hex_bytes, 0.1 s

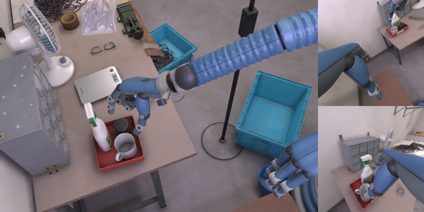R -203 920 558, -40 86 -32, -76 -12 64, 69, tips 27 10 198, 27 139 200, 11 70 120, -19 65 107. L 349 885 339, 0 100 0, 94 0 34, 154, tips 26 17 196, 37 -167 198, 7 -168 200, -22 -169 194. Camera 1149, -7 83 55, 100 8 0

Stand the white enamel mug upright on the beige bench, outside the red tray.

7CA7EF8548008008008D5800800800800800800800800800800800800800802860800800800000800800800800800800800800800800800800
